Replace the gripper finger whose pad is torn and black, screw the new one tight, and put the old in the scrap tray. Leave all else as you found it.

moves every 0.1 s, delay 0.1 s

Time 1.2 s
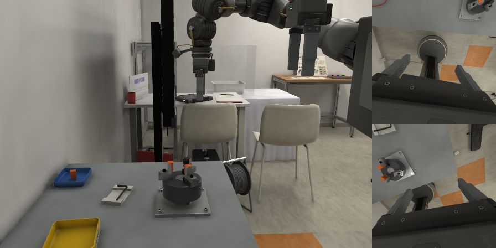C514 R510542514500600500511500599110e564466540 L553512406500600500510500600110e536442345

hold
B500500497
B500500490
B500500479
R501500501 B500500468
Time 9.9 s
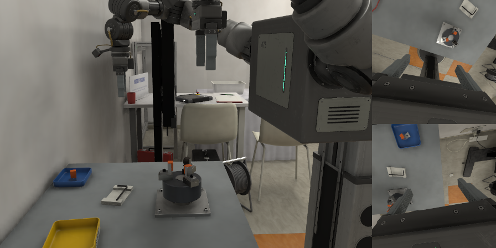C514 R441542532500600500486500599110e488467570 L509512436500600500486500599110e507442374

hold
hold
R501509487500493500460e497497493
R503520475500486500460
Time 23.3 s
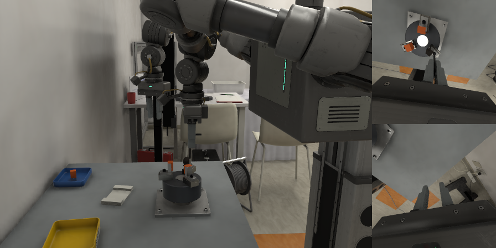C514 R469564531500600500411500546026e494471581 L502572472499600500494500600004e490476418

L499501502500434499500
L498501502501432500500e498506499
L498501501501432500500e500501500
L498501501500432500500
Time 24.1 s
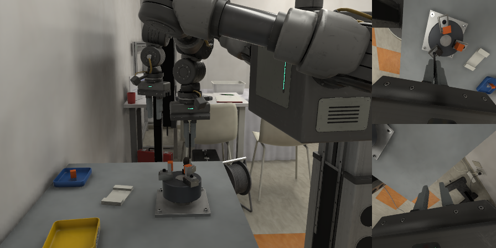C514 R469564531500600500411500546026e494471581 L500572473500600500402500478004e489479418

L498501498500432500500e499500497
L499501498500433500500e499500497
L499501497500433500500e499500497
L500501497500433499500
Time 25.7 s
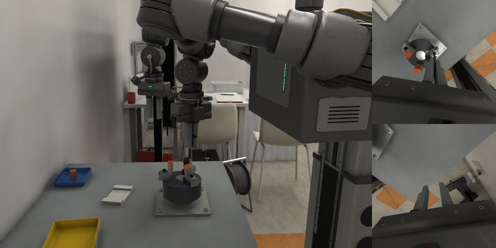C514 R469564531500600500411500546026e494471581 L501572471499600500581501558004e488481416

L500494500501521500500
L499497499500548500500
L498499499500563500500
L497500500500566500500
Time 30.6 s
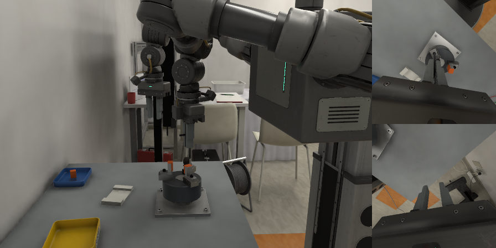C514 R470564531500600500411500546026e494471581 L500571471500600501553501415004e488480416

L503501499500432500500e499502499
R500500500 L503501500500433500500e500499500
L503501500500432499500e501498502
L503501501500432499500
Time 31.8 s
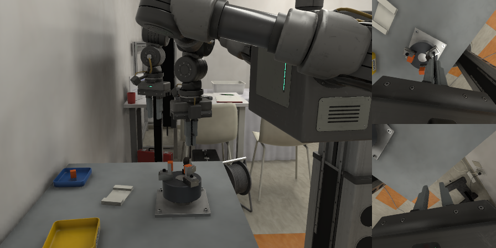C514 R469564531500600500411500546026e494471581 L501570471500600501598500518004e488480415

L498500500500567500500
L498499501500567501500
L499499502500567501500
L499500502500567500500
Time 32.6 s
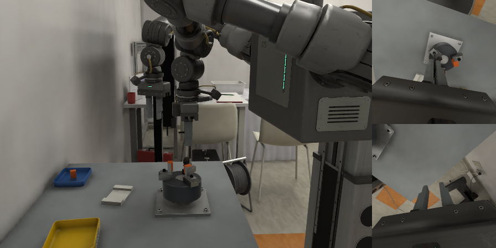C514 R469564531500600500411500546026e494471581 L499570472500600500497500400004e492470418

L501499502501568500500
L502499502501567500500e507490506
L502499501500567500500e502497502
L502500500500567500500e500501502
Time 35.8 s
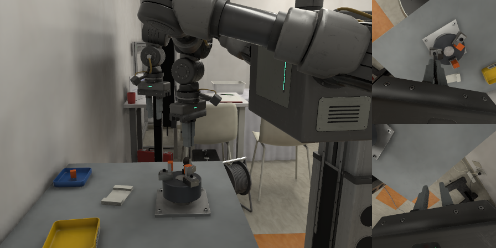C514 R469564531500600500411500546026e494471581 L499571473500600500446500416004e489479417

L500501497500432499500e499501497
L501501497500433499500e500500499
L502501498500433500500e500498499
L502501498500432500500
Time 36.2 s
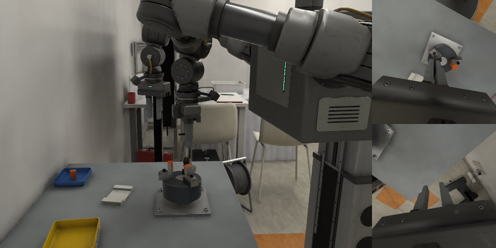C514 R469564531500600500411500546026e494471581 L499571472500600501532501405004e489479416

L503501499500432499500e500501500
L503501499500432499500e501499501
L503501500500432499500
L503501500500433500500e500500501
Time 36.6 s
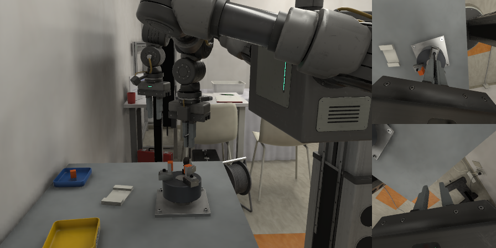C514 R469564531500600500411500546026e494471581 L500571471500600501594500466004e489479415

L503501501500433499500e500499500
L503500501500437500500
L502497501500457500500
L501495500500484500500
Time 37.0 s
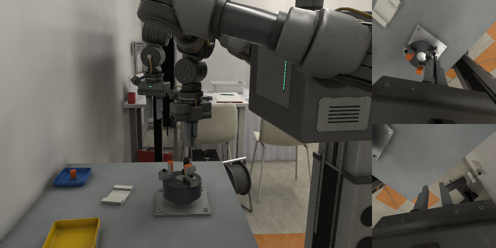C514 R470564531500600500411500546026e494471581 L501571471500600500586500550004e489479416

L500494500501520499500
L499497499501547500500e503488498
L498499498500563500500
L497500499500567500500
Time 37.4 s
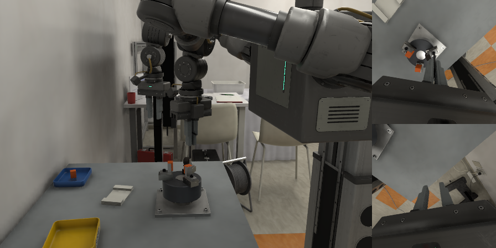C514 R469564531500600500411500546026e494471581 L501570471500600501592500539004e489477415

L497500500500568500500
L498500501500567500500
L498500501500567501500
L499499502500567500500
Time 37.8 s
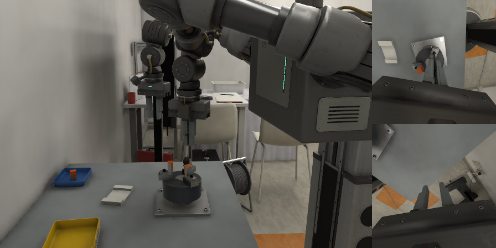C514 R469564531500600500411500546026e494471581 L500570471500600500588500453004e491473416

L499499502500566500500
L499499502500567500500
L499500502501567500500e508487507
L500500502501567500500
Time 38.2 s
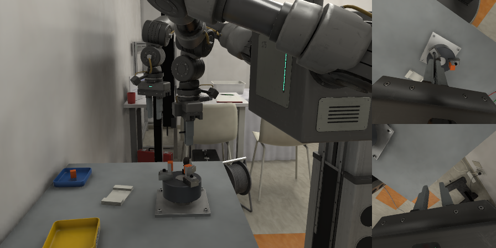C514 R469564531500600500411500546026e494471581 L500570472500600500519500402004e493469418

L501500502500567500500
L502500502500568500500e504495505
L502500502500567500500
L502500501501567500500e499503500
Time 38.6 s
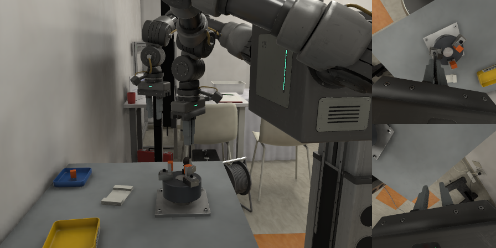C514 R469564531500600500411500546026e494471581 L500570473500600500435500424004e496465421

L502500500500567500500
L503500500500568500500e497505498
L502499500500567500500
L503500500500567500500e497504498
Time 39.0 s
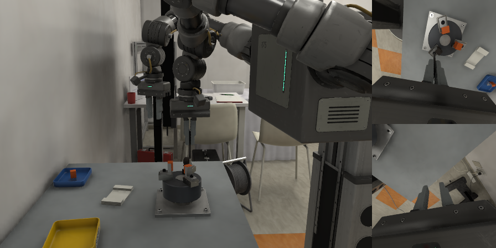C514 R469564531500600500411500546026e494471581 L500570473500600499400500503004e496465422

L502499499500567500500e499500499
L503500498500567500500
L501500497500567500500e503494500
L501500497500564500500
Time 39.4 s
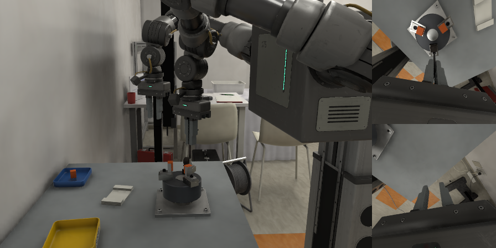C514 R469564531500600500411500546026e494471581 L501570473500600500439500579004e496465421

L501503498500542500500
L500505499500519500500
L500505500
hold
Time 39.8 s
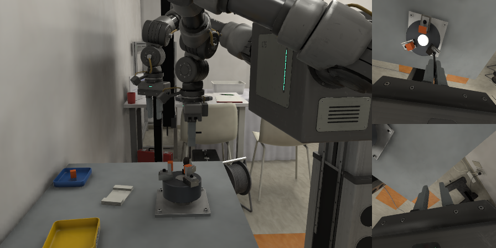C514 R469564531500600500411500546026e494471581 L502571472499600500495500600004e497464422

hold
L500501501500475500500
L500501502500450500500
L499501502500434500500
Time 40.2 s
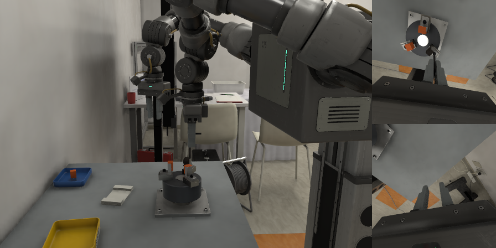C514 R469564531500600500411500546026e494471581 L502571472499600500487500599004e496465422

L499501502500433500500
L498501501501433500500
L498501501501432500500
L498501500501432500500
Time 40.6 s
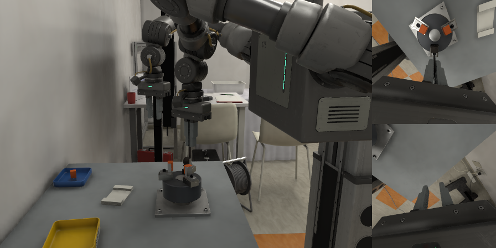C514 R469564531500600500411500546026e494471581 L501571473500600499416500554004e493470421

L498501500500432499500
L498501499500432499500
L498501499500432500500
L498501498500432500500e495512495
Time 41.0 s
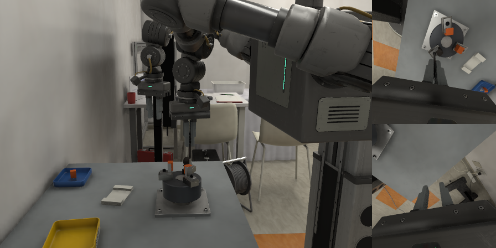C514 R469564531500600500411500546026e494471581 L500571473500600500405500468004e490476418

L499501498500433500500
L499501497500432500500e498502496
L500501497500432500500e499501497
L500501497500432500500e499499497
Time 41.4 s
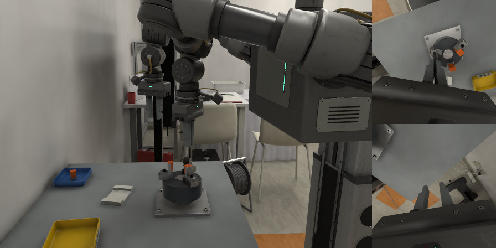C514 R469564531500600500411500546026e494471581 L499571472500600500466500406004e489479417

L501501497500432500500e500499498
L502501498500432499500
L502501498500433499500e500500499
L502501499500433499500e500498499
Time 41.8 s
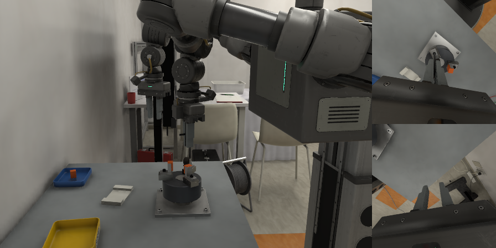C514 R470564531500600500411500546026e494471581 L500571471500600501553501415004e489479415

L503501499500433500500
L503501500500433500500e500500501
L503501500500433500500e500499500
L503501501500433499500
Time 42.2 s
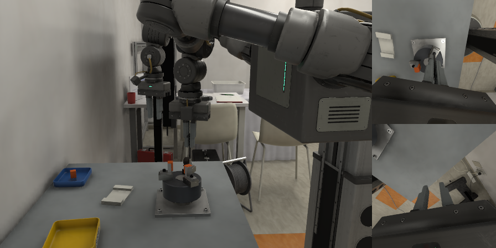C514 R470564531500600500411500546026e494471581 L500571471499600500599501488004e489479416

L503500501500438499500
L502497501501458499500
L501495500501485500500
L500494500501520500500e502490498
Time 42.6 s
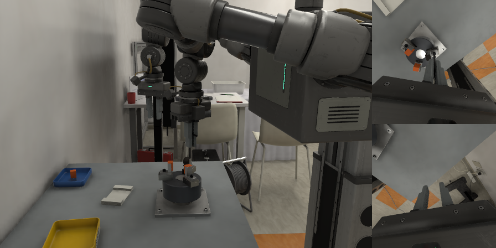C514 R469564531500600500411500546026e494471581 L501571471500600500579500562004e488481416

L499496499500548500500e504486500
L498499499500563500500e504486500
L497500499500567500500
L497500500500567500500e502494501
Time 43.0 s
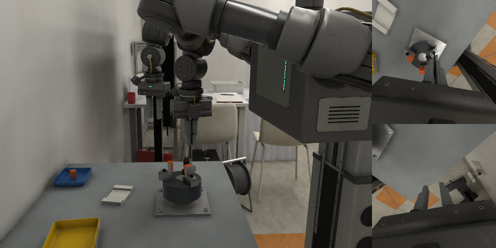C514 R470564531500600500411500546026e494471581 L501569471500600501598500518004e489477415

L498500500500568501500
L498500501500567501500
L498500502500567500500
L499500502500567500500e507486506
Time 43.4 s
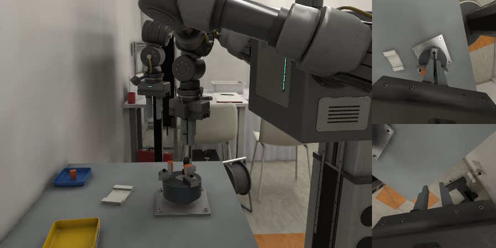C514 R469564531500600500411500546026e494471581 L500569471500600501576500435004e490474416

L499500503500567500500
L500499502500567500500
L500499502501567500500
L501499502501567500500e508486506
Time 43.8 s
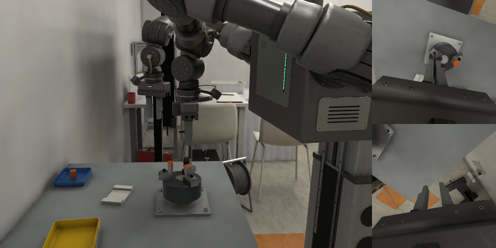C514 R469564531500600500411500546026e494471581 L499570472500600500497500400004e493469419

L502500502500567500500
L502500501500567500500e506493506
L502500501500567500500e502498502
L502500500500567500500e498503499
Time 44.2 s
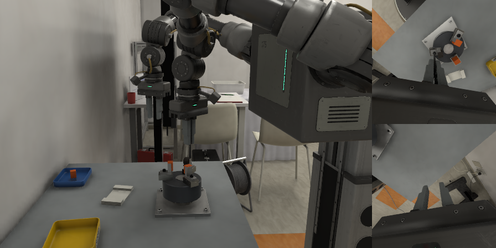C514 R469564531500600500411500546026e494471581 L500569473500600500420500440004e496465422

L502500500500568500500
L503500500500567500500e498503499
L503499500500567500500
L503500499500567500500e500499499
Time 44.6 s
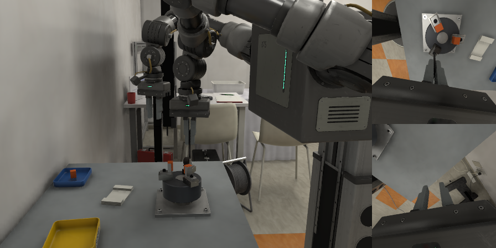C514 R469564531500600500411500546026e494471581 L501569473500600499403500525004e496465422

L502500498500567500500
L502500497500567500500e498502496
L501500497500563500500
L500503498500542500500
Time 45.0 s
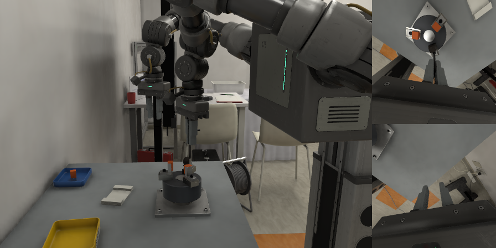C514 R469564531500600500411500546026e494471581 L502569473499600500459500591004e496464422

L500505499500519500500
L500505500
hold
hold
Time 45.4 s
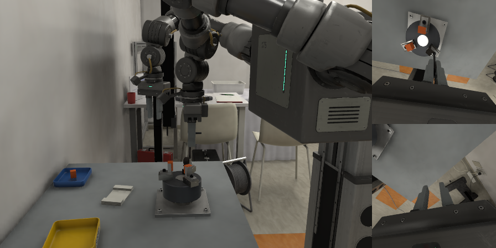C514 R469564531500600500411500546026e494471581 L502571472499600500496500600004e496465422

L500501501500475500500
L500501502500450500500
L499501502500434500500
L499501502501432500500
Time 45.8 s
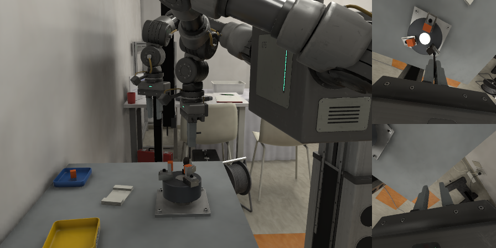C514 R470564531500600500411500546026e494471581 L502571472499600499467500594004e495467421

L498501501501432500500
L498501501501433500500
L498501500501432499500
L498501500500432500500
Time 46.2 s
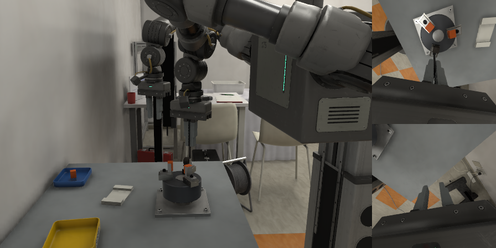C514 R469564531500600500411500546026e494471581 L501571473500600500406500533004e492473420

L498501499500432500500
L498501499500432500500
L498501498500432500500e495512496
L499501498500432499500e498501496
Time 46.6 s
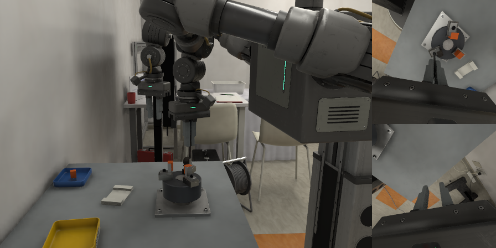C514 R469564531500600500411500546026e494471581 L500571473500600500415500448004e489478418

L499501498500432499500
L500501497500432500500e498502496
L501501497500432500500e500499498
L501501497500433500500
